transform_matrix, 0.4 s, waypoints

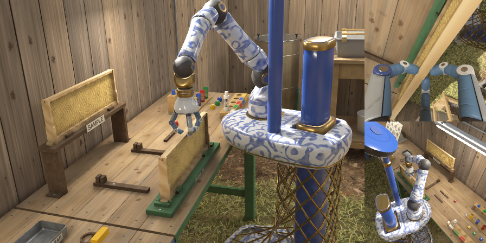R 143 426 166, 0 0 -100, -95 -31 0, 22, tips 0 -22 132, 15 9 131, -14 9 132. Base. Camera -729 1493 726, 60 -72 -35, -78 -62 -6
matrix: 0.313 -0.950 -0.003 0.143 -0.950 -0.313 -0.001 0.426 0.000 0.004 -1.000 0.166; gripper: 0.022; thumb: 0.000 -0.022 0.132; index: 0.015 0.009 0.131; middle: -0.014 0.009 0.132
base: 0.000 0.000 0.000

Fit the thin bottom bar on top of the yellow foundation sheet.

matrix: 0.310 -0.951 -0.004 0.143 -0.951 -0.310 -0.002 0.426 0.001 0.004 -1.000 0.165; thumb: 0.000 -0.023 0.132; index: 0.015 0.009 0.132; middle: -0.015 0.010 0.132
